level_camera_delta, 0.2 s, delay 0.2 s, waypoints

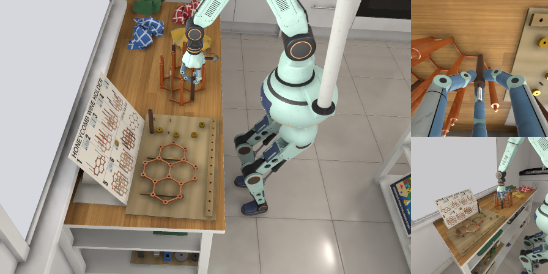R 6 1057 1268, 0 100 2, -50 2 -87, 14, tips 0 -14 146, 13 7 146, -13 8 146. Base. Camera 1189, 4 75 66, 100 -6 0

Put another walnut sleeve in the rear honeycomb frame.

R500493500499500500510t500492500i506504500m493503500 B500500500
